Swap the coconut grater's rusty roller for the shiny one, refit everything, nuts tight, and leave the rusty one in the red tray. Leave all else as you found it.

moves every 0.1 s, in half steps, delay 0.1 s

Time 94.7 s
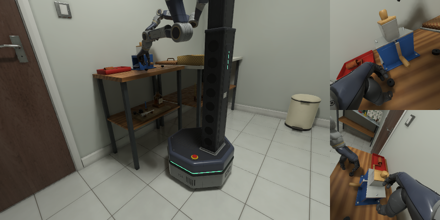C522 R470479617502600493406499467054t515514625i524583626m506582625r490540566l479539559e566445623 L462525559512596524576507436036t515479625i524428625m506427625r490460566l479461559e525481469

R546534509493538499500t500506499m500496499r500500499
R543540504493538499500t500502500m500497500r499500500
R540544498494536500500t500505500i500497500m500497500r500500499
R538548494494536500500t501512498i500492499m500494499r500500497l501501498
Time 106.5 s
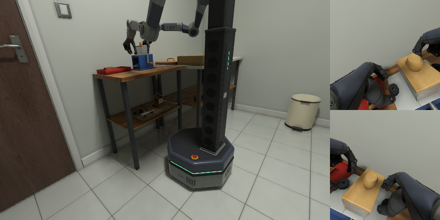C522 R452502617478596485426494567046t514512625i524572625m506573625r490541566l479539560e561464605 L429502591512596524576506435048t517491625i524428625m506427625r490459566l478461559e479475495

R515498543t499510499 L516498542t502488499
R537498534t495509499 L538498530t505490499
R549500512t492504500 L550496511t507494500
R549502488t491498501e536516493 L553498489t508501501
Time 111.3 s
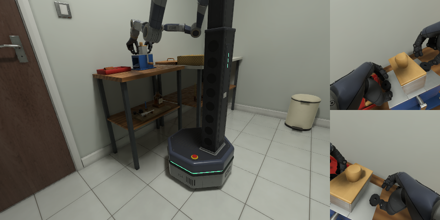C522 R460502622478596485426493567033t513524624i524572625m506573625r490541566l479539560e568466605 L437502591512596524576507435036t515479624i524428625m506427625r490459566l478461559e484478493

R507500471t502497500e504508490
R488500475t502501500e484500499
R487498485e485496502
hold
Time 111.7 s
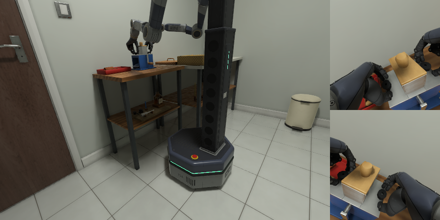C522 R460503616478596485426494567038t515520624i524572625m506573625r490541566l479539560e569468602 L437503590512596524576507435036t515479624i524428625m506427625r490459566l478461559e484478493

hold
hold
R501500496500484500500i500501500 L506500497500484500500t500499500m500501500
R501502496500468500500t500508499i499497500m500497499l500500499 L507502495500468500500t500492499i500504500m500504499r500500499l500500499
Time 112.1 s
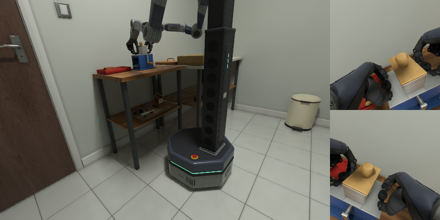C522 R460503616478596485425494566036t515521624i524572625m506573625r490541566l479539560e569468603 L437502590512596524577507436036t515479624i524428625m506427625r490459566l478461559e484478493

R501500499501462501500t500502500i500498500m500498500l500501500 L507500498501462501500t500499500i500501500m500501500l501500500
R501500499499462501500t501510498i499495499m500495499r500500499l500500499 L503498500501462501500t501489498i499506499m500505499r500500498l501500499
R500498500499462501500t500497500i500500501m500500501r500500501l500500501 L501498499500462500500t500502500i500499500m500499500r500501500l500500501
R500496500501466501500t500501501i500497501m500497501 L501498499500466500500t500498500i500503500m500503500
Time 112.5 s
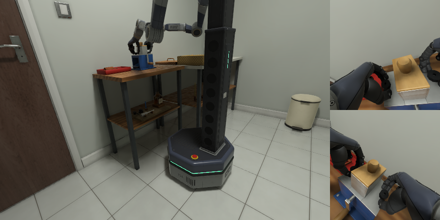C522 R460503616483596479410494543027t516528623i523569625m506569625r490541565l479539559e570465607 L438503590504596527592507460025t516472624i523432625m506431625r490459565l479461559e487479494

R501498499500480500500t499496501i500497501m500496501r500500501e495482520 L501498499500480500500t499504501i500503501m500499501r500500501
Ri500494500m500495500 Li500504500m500499500
R501498499500502500500i500493500m500494500 L503498497500502500500i500505500m500499500
R503498497500506500500t500502499i500498499m500498499l500500499 L503498497500506500500t500495499i500503499m500503499
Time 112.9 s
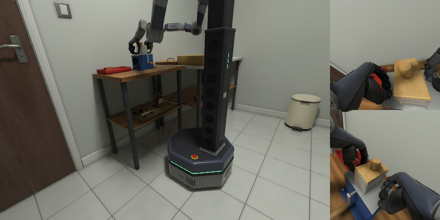C522 R460503616486596477405493531027t515524625i524566626m506566626r490541566l479539560e570461611 L438503590501596527596507472028t515475624i524434626m506430625r490460566l478461560e487478497

R504498496500518500500t501510498i499496498m500496498r500500499 L500500497500518500500t501484496i499508498m500509498r500500498l501500498e491498489
R504498496500530500500t501519495i499491497m500492496r500500497l501500497 L501500499500532500500t503474492i498512496m500513496r500500497l501500497
R504498496500536500500t502526491i498486495m500487494 L503498497500536500500t502478492
R503498497500538500500t503525491i498486495m499486493r500500497l501501497 L501498499500536500500t501484495i499509497m500507497r500500497l501500497
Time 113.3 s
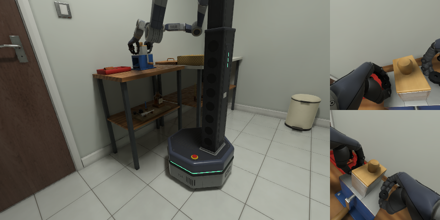C522 R460503616482596479411493546021t514529623i524564625m506566626r490541564l479539558e570463609 L438503590506596526590507457020t516470624i524436625m506434625r490460564l479460558e486478494

R504498498500538500500i498486495m499484493r500500497l501500497 L501498499500538500500t501484495i499510497m500508497r500500497
R504498498501538499500t504521493i498488496m499486494r500500497 L501498499500538500500t501485495i499509497l500500498
R504498498501538499500t504517495i498490497m500488495r500500497l500500498 L501498499500538500500r500500497l500500498
R504498498501538501500t504516496i498491498m500489496r500500497l500500498 L501498499500538500500l500500498
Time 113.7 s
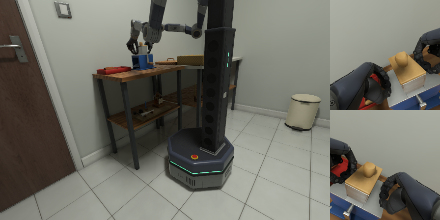C522 R459503615478596485428494569020t514529623i524563625m506566625r490540561l479539555e569468603 L437503590513596524574507433020t516470623i524436625m506433625r490460561l479460555e484478492

R504498498501538501500t504519494i498489497m500487495l500500498 L501498499500536500500r500499497l500499498
R504498498500536500500t505522493i498488496m499486494r500501497l500501498e477502490 L503498500500536500500l500499498
R504498498500536500500t505525491i498487495m499484493 L503500500500538500500l500499498
R504498498500536500500t506525491l500501499 L503498500500536500500r499499498
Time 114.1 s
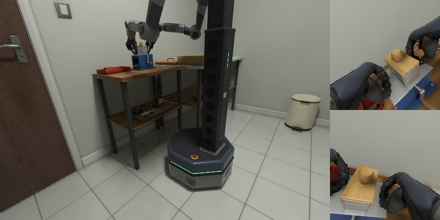C522 R459503615474596492450493586020t513529623i524563625m507566626r490541558l479540552e565470598 L437503590519596519553507415020t515470623i524436625m506433624r490459558l479459552e479476492

R506498500500522500500r499501499l500501499 L503498500500522500500
R506498500501508499500t507525491m498484493
Lr500498499l500499499
Rt508524492r500502499
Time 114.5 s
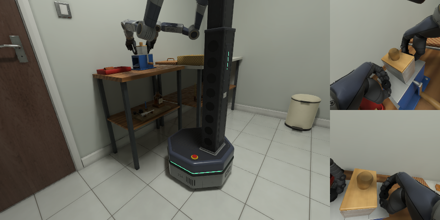C522 R459503615473596496462493592020t513530623i525562625m507566626r490542557l478541551e562471597 L437503590521596517541507409020t515470623i524436625m506434624r490459556l478459551e476474493

hold
hold
hold
Rt508525491i497487495 L504500501
hold
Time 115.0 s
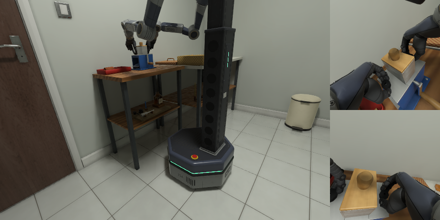C522 R459503615474596496462493592020t514530623i525563625m506566626r490543556l478541551e562471597 L437503590521596517541507409020t515470623i524436625m506434624r490457556l478458551e476474493

Lt501482495
Lt501480493i498510497m499509497
Lt501477492i498511497m499510496
Rt504513497i498493498m499491497 Lt501488497i499506499m500505499
R506498500499498501500t499500500i500499500m500499500 L503500500500498500500t501500500i501500500m501500500
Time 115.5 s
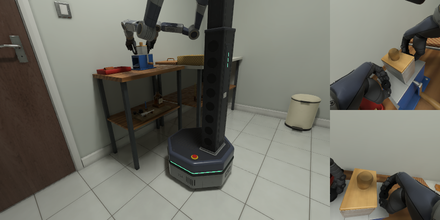C522 R459503615474596496462493592020t514530623i525563625m506566626r490543556l478541551e562471597 L437503590521596517541507409020t515470623i524437625m506434624r490457556l478458551e476474493

R506498500500490500500t500499500i500501500m500501500 L504500498500488500500t501502500i500498500m501498500
R504498501500474500500t500498500i500503500m500503500 L506500500500474500500t500503500i500497500m500497500
R503498500500464500500t501497499i500503499m500504499 L506500500500466500500i500497500m500497500
R503498500500462500500t500496500i500505500m500504500r500499502l500499502e522492520 L504498498501464501500t500502500
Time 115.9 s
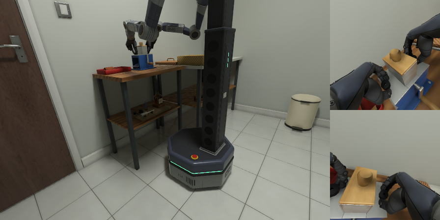C522 R460503616474596493451493587026t514527624i525566626m506568626r490543556l478541551e564471597 L438503590519596519553506415026t515473624i524434625m506431624r490457556l478458551e478475493

R501498501500462500500t500496501i499505500m500502500r500500504l501497503 L504498498501462501500i500498500r500501501l500500501
R500498500499462501500r500499504l500498505 L501498499500462500500t500502500i500498500r500502504l500502504
R500500500499462501500i499501500r500497504l500499503 L501498499500462500500i499498500l500501503
R500500500500462500500t501500500r500498504l500500502 L501498499500462500500t500502500i499498500r500501507l501502505
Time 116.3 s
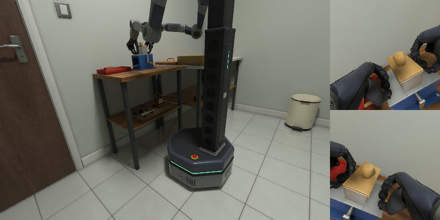C522 R460503616477596485428493569034t514523625i524571625m506571626r490542560l478539555e568469601 L438503590513596524574507434030t515475624i524431625m506430625r490459558l478459553e483478492

R500498500500462500500r500500503l501500502 L503498497500462500500t500502501m500500501r500501505l500500503
R500498500500462500500r500501503e504474534 L503498497500462500500r500501504l500500503
R500498500501462501500r500500502l501500502 L501498499500462500500r500500502l500500502
R500498500500462500500r500500502l500500502 L503498500500464500500r500500502
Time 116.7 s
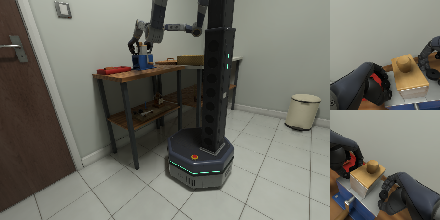C522 R460503616483596480411494545033t515523624i524571625m506571626r490541564l479539557e570465607 L438503590506596527590506458033t515477624i523430625m506429625r490460564l478460557e486479494

R501498499499472501500t500505500i500495500m500494500r500499502l500500502 L503498500501472501500t500494500i500504500m500506500r500500502l501501502
Ll501501502
R501498496500500500500t500505500i500495500m500494499 L501500496500500500500t500494500i500504500m500506500
R501498496t500505500i500495500m500494499 L501500496499504499500t500495500i500504500m500500499
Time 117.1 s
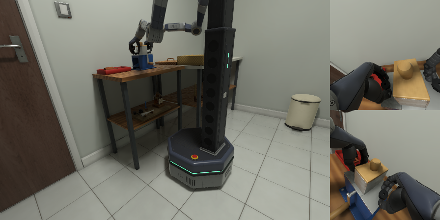C522 R460503616485596477405493531025t515526624i524567625m506567626r490540566l479539560e570461611 L438503591501596527596507473025t515473625i523433625m506432626r490460566l479461559e487478497

R501498496500512500500t500499500i500495500m500499500 L503500497500512500500t500500499i500504500
R503498497500526500500t501510498i499495499m500495498r500500499l500500499 L501500499500526500500t501491497i500504499m500508497r500500499l500500499
R504498496500534500500t502521494i498492497m499490496r500500497l501500497 L500500497500534500500t501482494i499507497m499513496r500500497l500500497
R504500496500536500500t503525491i498490496m499487494 L500498497500536500500t501481494i499508497m499513496l501500497
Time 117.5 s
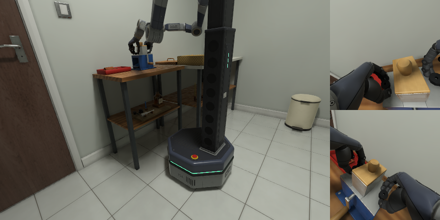C522 R460503616483596479410493543022t514528625i524565626m506566626r490540566l479539559e570463609 L438503591505596527591507460022t516471624i524435625m507433625r490460566l479461559e487479495

R503498497500538500500t503519494i499492497m499489495r500500497l501501497e493516480 L500498497500538500500t500480494r500500497e482496487
R504498498501538499500t505520493i499491497m500487494r500500497l501500497 L500498497500538500500t500478492i498509497m500514495r500500497l501499497
R503498500501538499500t507522492i498490496m500484493r500500497l500500498 L500498497500536500500t500476491i498510497m500515494
R503498500500538500500t509525491i498488496m499482492r500500497l500500498 L500498500500536500500t500475490i498511497m500516494r500500497
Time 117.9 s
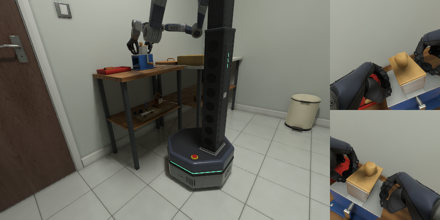C522 R460503615478596485425494566020t511530623i524563625m507567626r490540562l479539555e570467604 L438503590512596524577507436019t517469624i524436625m506434625r490460562l479461555e484478492

R504498501501538501500r500500497l500500498 L500498500500538500500t499475490r500500497l500500498
R504498501500538500500t512524491i498490497l500501498 L500498500500538500500m500515494l500500498
R503498500500538500500i497489496r500501498l500501498 L500498500500538500500t498478492i499509497m500513495r500499497l500500498
R503498500500540500500 L500498500500538500500t497483494i499506498m500511496l500499498
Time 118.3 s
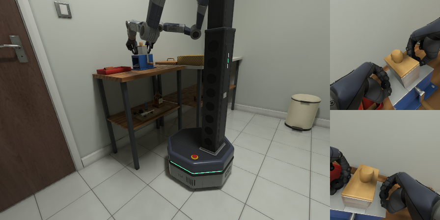C522 R460503615475596491446494584019t510531623i525563625m506567626r491540558l479540553e566470599 L438503590518596520556507417019t517469624i523437625m506434625r490460559l479460553e480477492

R503498500500530500500 L500498500500528500500t497481494m500512496
R504498501500514500500t513524491r499501499l500501499 L501498499500514500500t497482494m500511496r499499499l500499499
Lt498479493i499507498m500512496l500499499
Lt498476491i499509497m500513495r500499499
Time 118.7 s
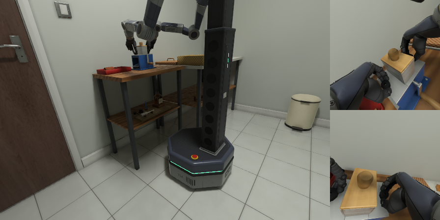C522 R459503615474596495461494592019t510531623i525563625m506566626r490541557l478541551e562471597 L438503590521596517541507409020t517470624i523436625m506434625r490459557l478459551e475475493

Rt514525491i496488496r500501499l500501500 Lt498474490i499510497m500515495r500498499
Lm500515494
Rt511519494i497491497m500487495 Lt498480493i499507498m500511496
Rt504507499i499497499m500495499 L503500500500498500500t499493498i499502499m500504498r500501500
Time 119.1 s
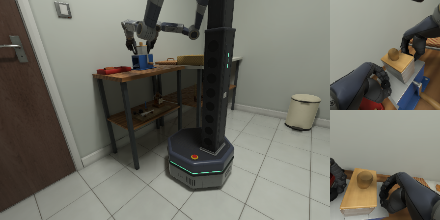C522 R459503615474596495461494592019t511531623i524563625m506566625r490542556l478542551e562471597 L438503590521596517541507409019t516470624i524437625m506434626r490457556l478458550e475475493

R504498501500498500500t499499500i501500500m500501500r500499500l500499500e502494507 L503500500500494500500t500501500i500499500m500499500
R504498501500484500500t500498500i501502500m500502500e513494512 L503500500500482500500t500502500i500498500m500498500
R503498500500470500500t500498500i500503500m500503500 L503498500500470500500t500503500i500497500m500497500
R503498500500462500500t500497500i500504500m500504500 L504498498500464500500t500503500i500496500m500496500
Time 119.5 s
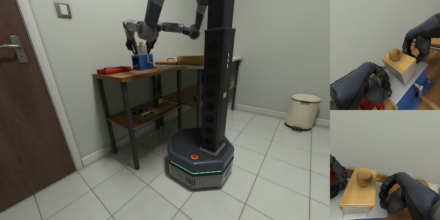C522 R460503616474596493454494588024t511528624i526565625m506568626r490541557l478541551e563470598 L438503590519596519550507414024t516472624i524435625m506432625r490458556l478458550e477475493

R501500501500460500500t502495500i499505500r500499502l500500503 L503498497500462500500t500503500
R500498500500462503500t503496500m500501499r500499506l501499503 L503500497500462500500t500503500i500497500m500499500r500501504l500500503
R500498500500462503500t504497500i499502500r500500505l501498506 L503498497501462501500t499502500l500501503
R501498499500462500500r500500504e513480531 L504498498501464501500r500501507l501502506
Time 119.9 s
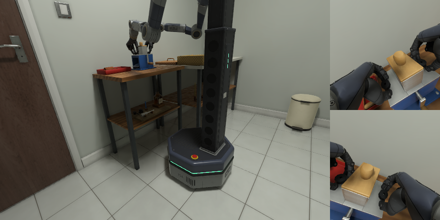C522 R460503616477596487430493571032t513523624i525570625m506571625r490540560l478540554e568469601 L438503590514596524572507431031t516476624i524431625m506429625r490459558l478459552e482478492

R501498499500462500500i499500500r500500502l500500503 L504500498500464500500i500499501l500501503
R500498500500462500500r500500502l500500502 L503498500500462500500r500500504
R500500500500464500500t500500501r500500502 L503498500500462500500t500501500r500500502l500500502
R500498500500464500500r500500502 L503498497500462500500r500500502
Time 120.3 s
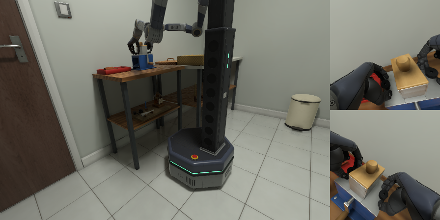C522 R460503616482596481413493548033t515523624i524571625m506571625r490540564l478539558e570465607 L438503590506596527589507454032t515476624i524429626m506429625r490459564l478460556e486479494

R500498497499466501500t500503500i500496500m500496500r500500502l501500501 L503498497500466500500t500497501i500505500m500505500r500500502l501501504
R500498497499478501500t500505500i500495500 L501498499500480500500t500496501i500506500
R501498499500494500500t500505500i500495500m500496500 Lt500495500i500507500m500505500
Rt500504500i500495500m500496500 L501500499500502500500t500494500i499507500m500500499
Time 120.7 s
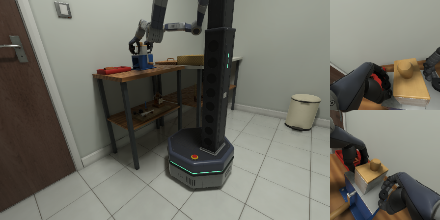C522 R460503616486596477405493530026t515526624i524567625m506568625r490540566l479539559e570461611 L438503590501596527596507473026t515474625i524434626m506432626r490459566l479461560e487478496

R501498496500506500500t500504500i500495500m500495500 L503500497500506500500t500494499i499502499
R503498497500520500500t501505499i500498499m500498499 L503500497500518500500t500499499i499503499m500502499
R504500496500532500500t502516495i499494497m500494497r500500498l500500498 L503500497500532500500t500489496i499508497m500508498r500500499l500500498
R504500496500536500500t503525491i498489496m500489495r500500497e501516482 L500498497500538500500t501480493i498515496m500513496r500500497l500500497
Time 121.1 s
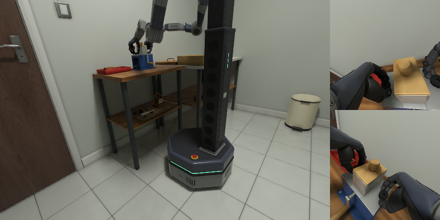C522 R460503616484596478409493540023t514528624i524565625m506566625r490540566l479539559e570462610 L438503590504596527593507463022t516471624i524435626m506432625r490459566l479461560e487478496

R501498496500536500500t504527490i498486496m499487495l501500497 L500498497500538500500t501473490i497518494m499515495l501500497
R503498497500538500500t506526491m499486495r500500497 L501498499500538500500r500500497l501499497
R503498500500538500500i497487496m499486494r500500497l501501498 L501500499500538500500r500500497
R503498500501538499500t510525491m500485494l500500498 L500500497500538500500l500500498
